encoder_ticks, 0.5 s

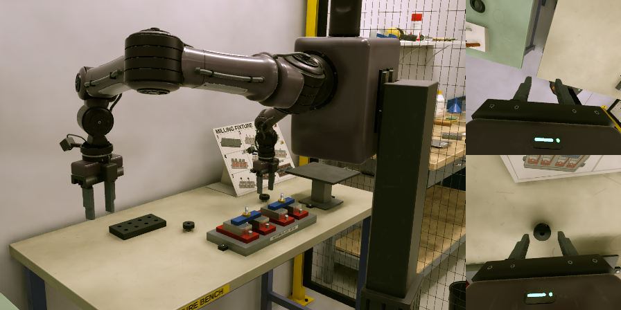R joints 77 50 -121 50 -51 18 110, 508 -506 903, 0 0 -100, -20 -98 0, 58. L joints 115 67 -125 99 -77 8 120, 462 391 1109, 0 0 -100, 0 -100 0, 48. Torso joints 906. Base. Camera -318 1093 1500, 51 -83 -25, -85 -53 1
2919,2614,669,2612,1468,2253,3303,58,3360,2807,625,3169,1171,2135,3408,48,906,0,0,2048

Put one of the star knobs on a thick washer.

2886,2588,675,2572,1487,2264,3306,58,3360,2806,625,3169,1171,2135,3408,48,906,0,0,2048
